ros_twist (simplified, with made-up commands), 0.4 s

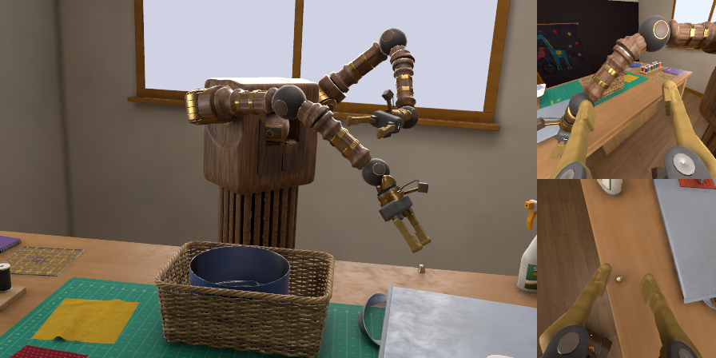R 696 16 941, 61 19 -77, 30 -95 0, 46. L 416 84 1191, 9 -99 -7, -98 -10 18, 100. Camera 1472 -1055 1414, -77 58 -25, 59 80 3

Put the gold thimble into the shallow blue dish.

right_twist: {linear: {x: 0.001, y: 0.009, z: -0.025}, angular: {x: 0.00, y: 0.00, z: 0.00}}
right_gripper: {position: 0.046}
left_twist: {linear: {x: 0.000, y: 0.000, z: 0.000}, angular: {x: 0.00, y: 0.00, z: 0.00}}
left_gripper: {position: 0.100}
